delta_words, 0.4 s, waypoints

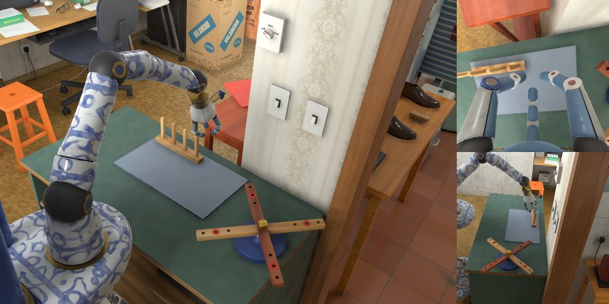R -7 912 1288, 18 94 29, 25 25 -94, 27, tips 0 -21 146, 18 11 147, -19 11 146. Base. Camera 1114, 5 61 79, 100 -8 0

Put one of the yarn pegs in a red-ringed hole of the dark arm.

R left 35 down 25 away 55 ccw 5 tipleft 1 close 1t500500500i501500500m500500500 B500500500
